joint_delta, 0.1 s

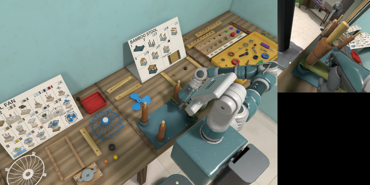R joints 83 86 -109 115 119 -54 -79, 341 -259 71, -3 2 -100, -1 100 2, 34, tips 16 13 110, 15 81 110, 6 44 74, -10 41 66, -21 39 59. Torso joints 708. Base. Camera -79 417 1181, 48 -37 -80, -61 -79 0

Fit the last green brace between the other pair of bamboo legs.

R502500502501500497503503t500496506i500504507m500500500r500500500l500500500 B500500500
